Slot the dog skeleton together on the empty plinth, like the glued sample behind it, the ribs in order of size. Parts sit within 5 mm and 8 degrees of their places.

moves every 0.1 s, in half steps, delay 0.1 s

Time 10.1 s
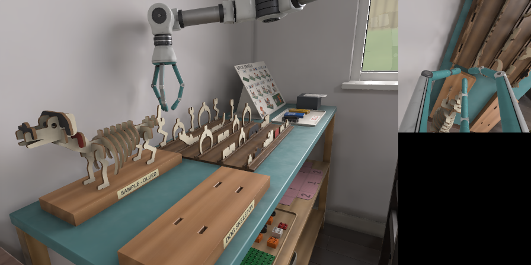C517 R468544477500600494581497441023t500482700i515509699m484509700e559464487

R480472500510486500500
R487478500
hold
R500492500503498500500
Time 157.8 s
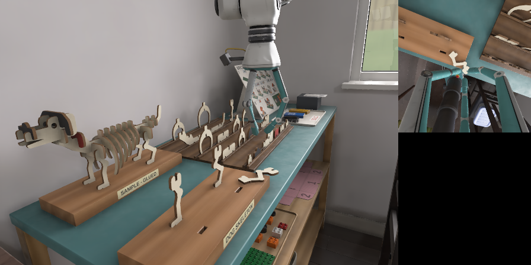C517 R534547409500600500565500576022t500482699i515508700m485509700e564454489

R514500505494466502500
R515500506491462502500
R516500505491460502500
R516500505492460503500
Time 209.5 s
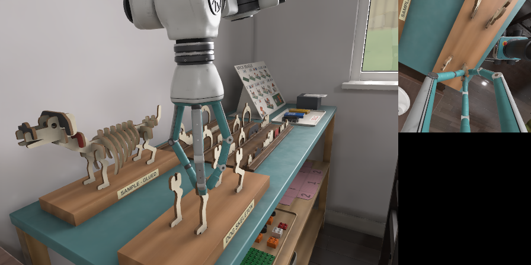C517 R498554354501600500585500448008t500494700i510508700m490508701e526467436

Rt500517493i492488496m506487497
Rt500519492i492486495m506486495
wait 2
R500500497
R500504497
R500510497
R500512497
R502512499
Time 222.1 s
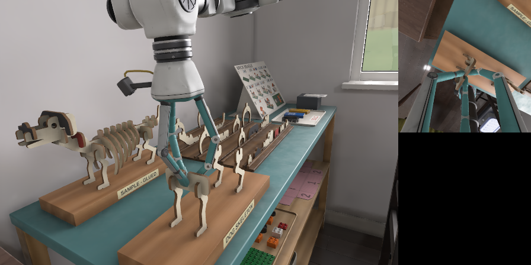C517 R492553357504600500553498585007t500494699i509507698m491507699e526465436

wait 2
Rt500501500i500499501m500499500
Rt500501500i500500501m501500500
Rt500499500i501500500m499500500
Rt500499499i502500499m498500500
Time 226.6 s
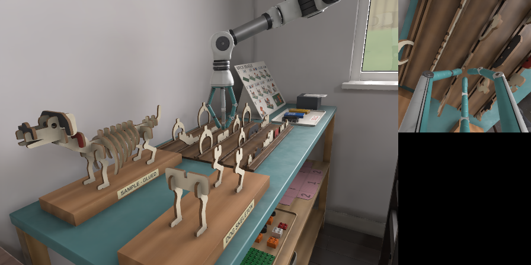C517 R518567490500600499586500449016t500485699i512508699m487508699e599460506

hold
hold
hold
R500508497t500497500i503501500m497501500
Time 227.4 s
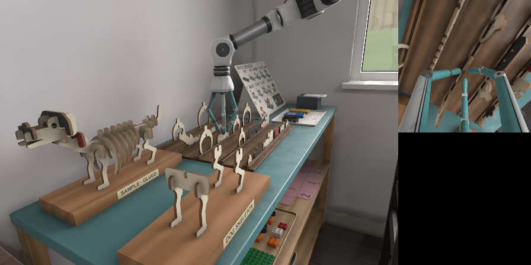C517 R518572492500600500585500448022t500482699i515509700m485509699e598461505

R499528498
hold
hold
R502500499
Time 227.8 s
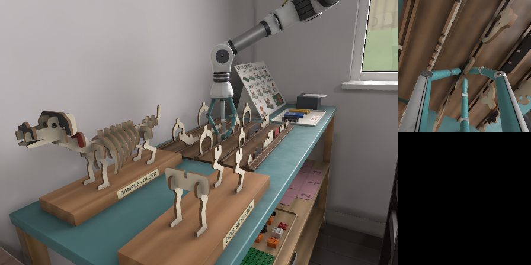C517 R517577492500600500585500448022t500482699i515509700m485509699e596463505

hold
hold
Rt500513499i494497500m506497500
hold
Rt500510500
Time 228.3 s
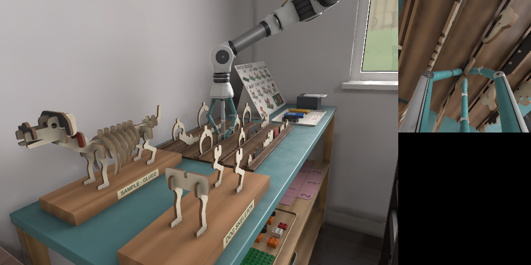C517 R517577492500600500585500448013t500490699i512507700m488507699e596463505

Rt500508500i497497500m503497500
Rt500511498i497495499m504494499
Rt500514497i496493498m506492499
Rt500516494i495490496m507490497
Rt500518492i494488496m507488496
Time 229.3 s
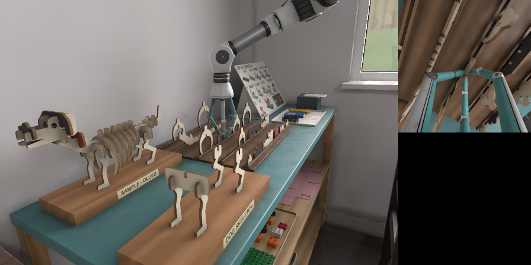C517 R517577492500600500585500448007t500493700i510506699m491506699e596463505

hold
hold
hold
R503494498
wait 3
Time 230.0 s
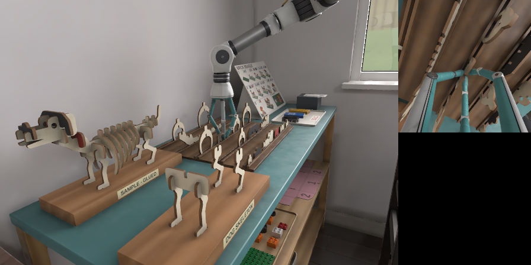C517 R517577492500600500585500448007t500493700i510506698m491506699e596463505

R502474496
R502452489502498499500
R501428464500488500500
R499418436500478500500
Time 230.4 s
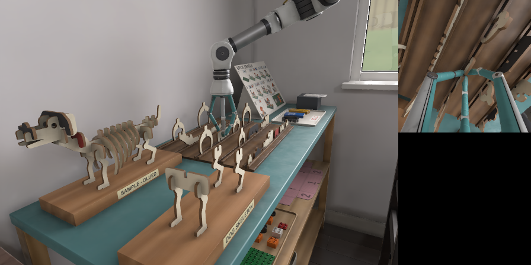C517 R517573491500600500586500448007t500493700i510506698m491506699e597462505

R496422412500466500500e493480500
R494436399499456498500
R494450392499450498500
R496462388499448498500
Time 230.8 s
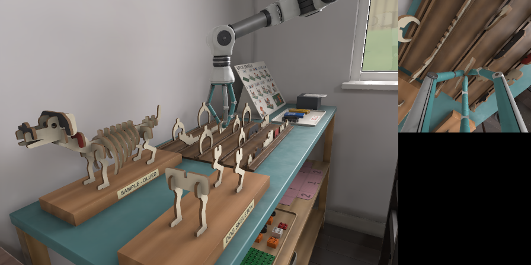C517 R517562478500600500594500465007t500493700i510506698m491506699e597459505

R494466386499448498500
R494470386499448498500
R494472386499448498500
R497472387499448498500
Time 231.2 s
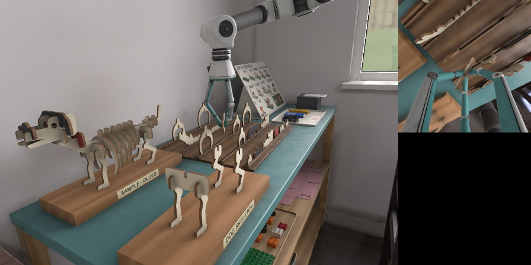C517 R516557461501600499600499493007t500493700i510506698m491506699e591459503

R497472387499448498500
R496472388497448500500
R494472386497448500500e438500474
R494472386498448501500e435496471
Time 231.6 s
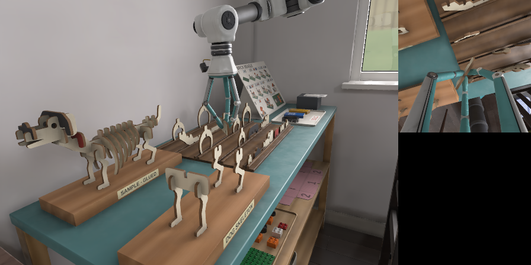C517 R515553443502600499598498522007t500493700i510506698m491506699e581460500

R496472388498448501500e431496465
R497472387500448500500e428496461
R496472388499448498500
R494472386499448498500
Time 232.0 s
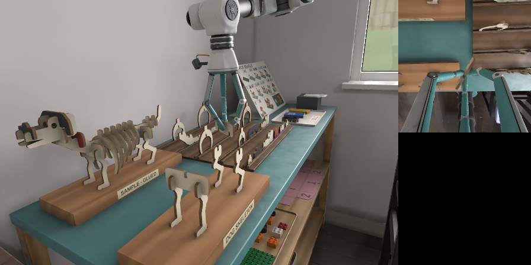C517 R514549426502600499587499549007t500493700i510506698m491506699e570459494

R494474386497448500500
R494474386498448501500
R496478388498448501500
R496482392500450500500
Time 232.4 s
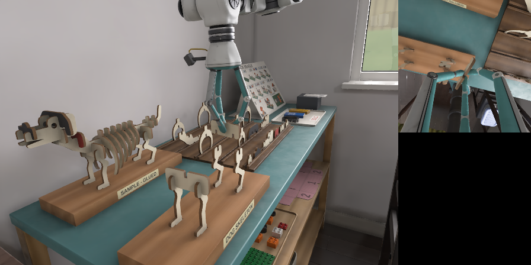C517 R513545408502600499570499571007t500493700i510506698m491506699e557459485

R498494408500464500500e442500443
R499506428500478500500e459502459
R500510457
hold
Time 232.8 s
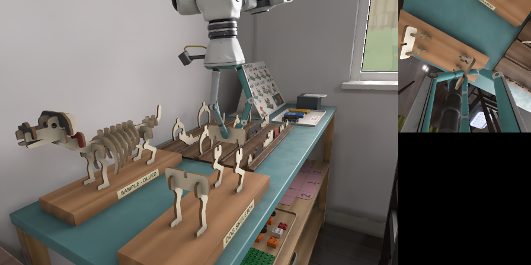C517 R513545394503600500555499584007t500493700i510506698m491506699e546459475

hold
hold
hold
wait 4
R502502499493498498500
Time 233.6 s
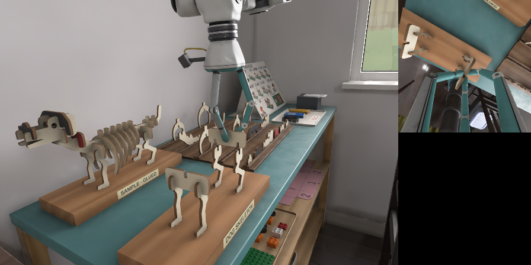C517 R513545393503600500554499584007t500493700i510506698m491506699e545460474

R501504502488496497500
R501506502
R503504500
R502506499
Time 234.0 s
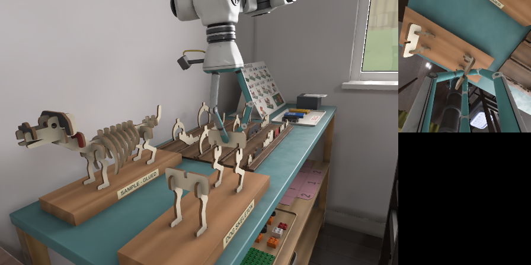C517 R513546393504600495553502585007t500493700i510506698m491506699e547461476

R502506496
R503508498
R503510498
R503510498
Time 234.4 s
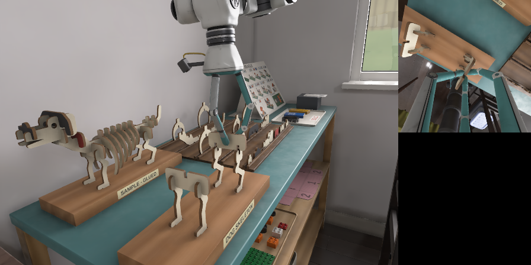C517 R513548393504600494553503585007t500493700i510506698m491506699e547462476

R500512497
R500514497
R500518497
R502518499
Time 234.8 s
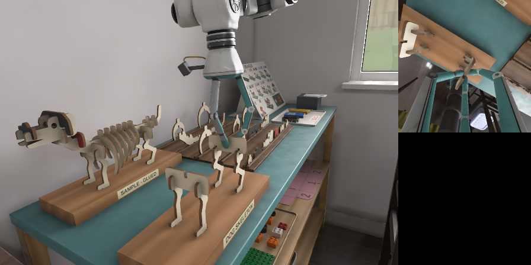C517 R513549393504600494553503585006t500493700i509506698m491506699e547463476

R502520499
R502522499
R502522499
R502516499500500503500
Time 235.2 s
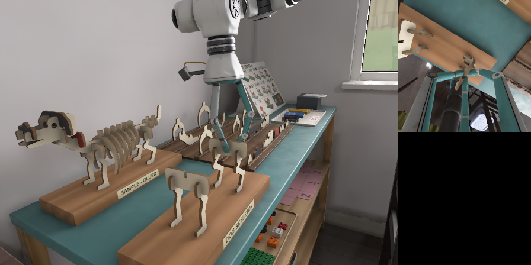C517 R513552392504600494553503585006t500493700i509506698m492506699e547464475

R503508498501498504500
R503502498
R503500498
R502500499501500502500
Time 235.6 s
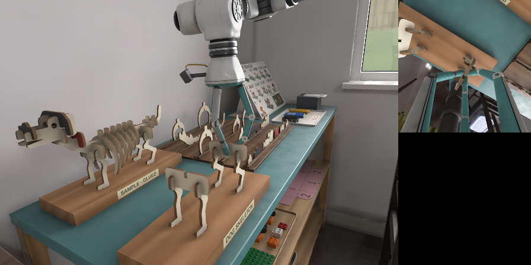C517 R513553392503600494552503585006t500493699i509506698m492506699e547465476

hold
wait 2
Rt500502499i500500501m499500500
Rt500500501i500500501m501500500
Rt500499500i501500500m499500500
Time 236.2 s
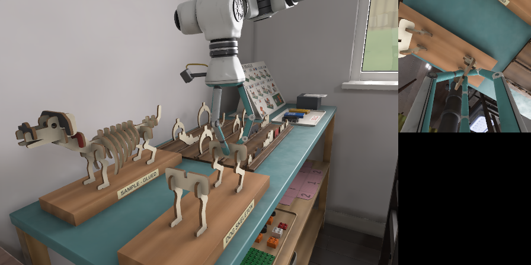C517 R513553393502600494552503585007t500492700i509506698m492506699e548464476

Rt500499499i502500499m498500500
Rt500499499i503500499
Rt500498500i503501500m497501500
hold
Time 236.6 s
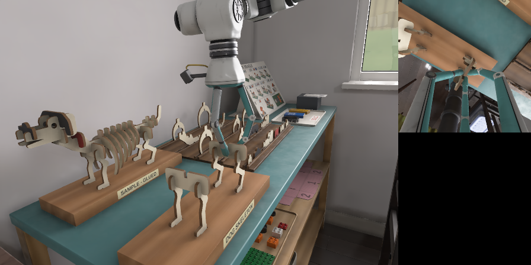C517 R513554393502600495552503585011t500489699i510507697m490507699e548465476

Rt500499500m497501500
Ri502500500
R504498499
R504486499i503500501m497500501
R504464502
R502436509500502500500
R499410526500506500500i498500500m501500500
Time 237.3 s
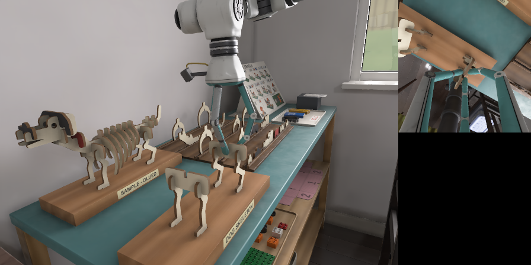C517 R513552393502600495552503585015t500488700i513508698m487508699e548464476

R499408551500516500500i496499500m503499500
R495424579502530499500t500497500i497499500m502499500
R495458599502540499500i500499501e567472559
R492488612502548499500t500498500m499500500
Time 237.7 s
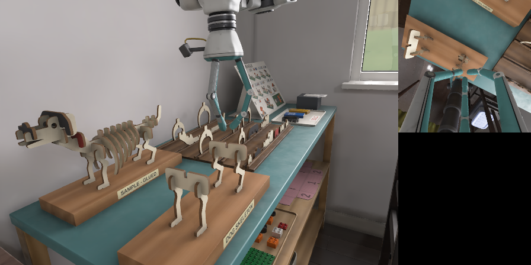C517 R513539400502600494558504581013t500487700i510507698m489507699e553458482

R490512616502550499500i502500501
R490526616503550498500
R490532616504550499500
R490536616504550499500
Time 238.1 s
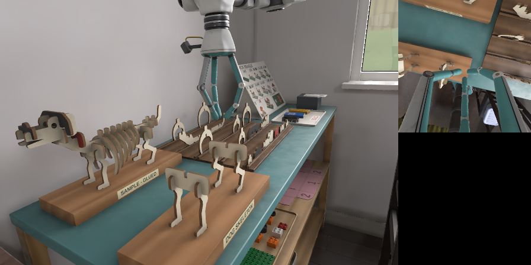C517 R510539418501600494577503563015t500485700i512507699m488507699e564457491

R491538617503552500500
R491538617503552500500
R492538616503550500500e558504527
R490536616503550500500
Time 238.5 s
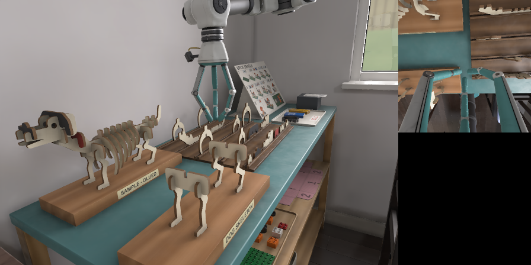C517 R508545437500600496592501539016t500485700i512507699m488507699e574459497

R490536616503550498500
R491538617503552498500
R491538617503552500500
R491538617503552500500
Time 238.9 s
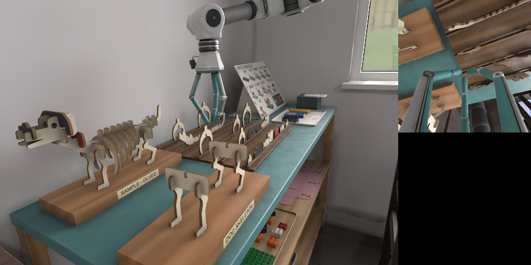C517 R506551455500600497599500512016t500485700i512507699m488507699e581459500

R491536617503550500500
R491536617504550499500
R490536616504550499500
R490538616503550500500
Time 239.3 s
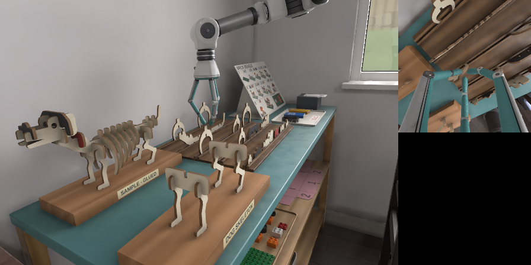C517 R504558475500600498599499484016t500485700i512507699m488507699e586461502

R491538614503550500500e496510498
R492542612503548500500e489510496
R492542596503538500500
R494542575503524500500
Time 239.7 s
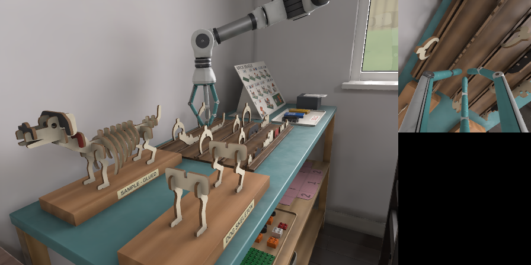C517 R502565493500600499591499458016t500485700i512507699m488507699e586462502

R498534547
R500520523
hold
R503500500
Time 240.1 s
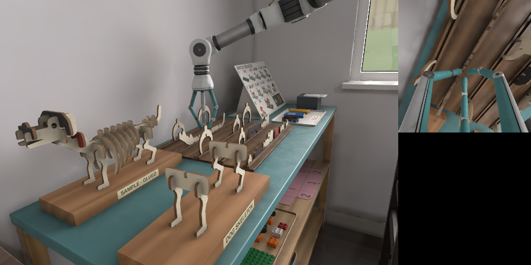C517 R500571503500600499586499449016t500485700i512507699m488507699e584464501

hold
hold
R502506499t500497500i503502500m497502500
R503516500
R503526500
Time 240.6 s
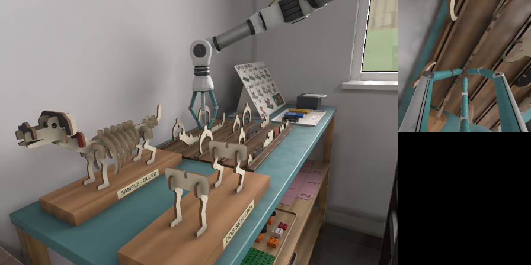C517 R500572504500600500586500449017t500485700i513507699m487508699e584464501

R502532499m499500500
R500530497
R499524498
hold
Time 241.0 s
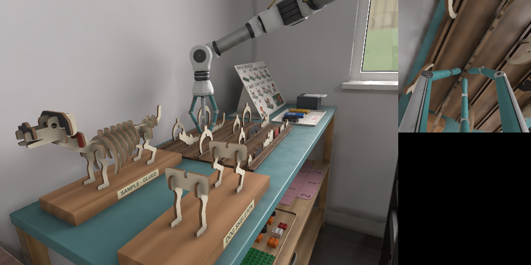C517 R500577504500600500586500449022t500482700i515509699m485509699e582466500

hold
hold
hold
R502502496
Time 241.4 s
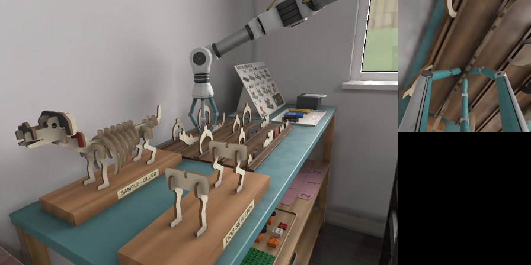C517 R500578504500600500586500449022t500482700i515509699m485509699e581467499

R502504496501502502500
Rm500500501
Ri500499501m499500501
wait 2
Rt500514499i489494500m509494500
